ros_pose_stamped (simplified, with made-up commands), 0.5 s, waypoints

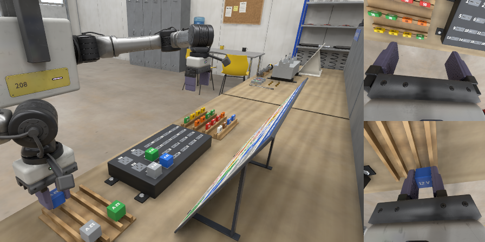R 505 -218 58, 0 0 -100, 1 -100 0, 27. L 532 342 194, 0 0 -100, 0 -100 0, 94. Base. Camera 928 -386 409, -49 77 -41, 84 55 3
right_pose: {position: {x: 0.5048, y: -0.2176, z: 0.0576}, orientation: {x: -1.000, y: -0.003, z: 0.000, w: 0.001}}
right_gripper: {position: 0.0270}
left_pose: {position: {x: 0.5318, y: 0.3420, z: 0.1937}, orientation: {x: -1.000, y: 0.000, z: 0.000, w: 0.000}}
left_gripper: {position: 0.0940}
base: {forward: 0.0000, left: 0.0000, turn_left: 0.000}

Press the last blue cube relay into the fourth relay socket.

right_pose: {position: {x: 0.5338, y: -0.1305, z: 0.0923}, orientation: {x: -1.000, y: -0.003, z: 0.000, w: 0.000}}
right_gripper: {position: 0.0000}
left_pose: {position: {x: 0.5322, y: 0.3421, z: 0.1933}, orientation: {x: -1.000, y: 0.000, z: 0.000, w: 0.000}}
base: {forward: -0.0001, left: 0.0000, turn_left: 0.000}
